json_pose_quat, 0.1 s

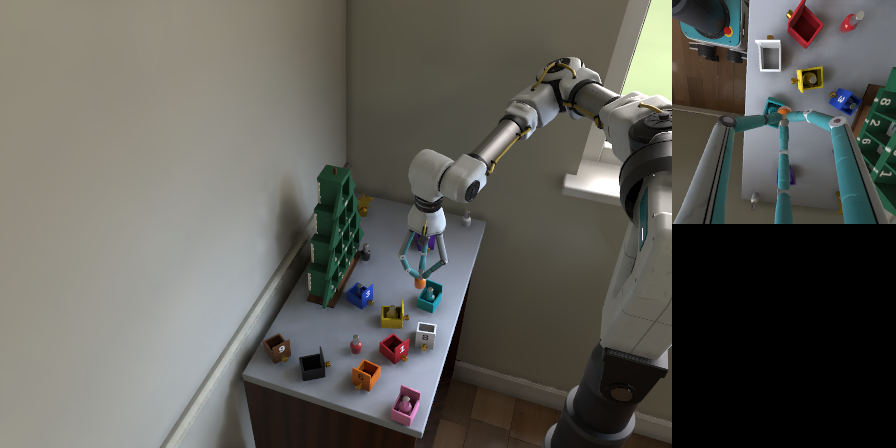R 412 -259 905, -1 0 -100, 94 -34 -1, 9, tips 0 -10 199, 9 5 199, -11 6 199. Base. Camera 210 758 1912, 29 -71 -64, -93 -37 -1
{"arm": {"position": [0.412, -0.259, 0.905], "rotation": [0.001, -0.820, -0.572, 0.003], "gripper": 0.009, "thumb": [0.000, -0.010, 0.199], "index": [0.009, 0.005, 0.199], "middle": [-0.011, 0.006, 0.199]}, "base": [0.000, 0.000, 0.000]}

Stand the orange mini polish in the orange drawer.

{"arm": {"position": [0.425, -0.192, 0.906], "rotation": [0.003, -0.844, -0.536, -0.001], "gripper": 0.000, "thumb": [0.000, -0.001, 0.197], "index": [-0.001, -0.001, 0.195], "middle": [-0.001, 0.000, 0.194]}}
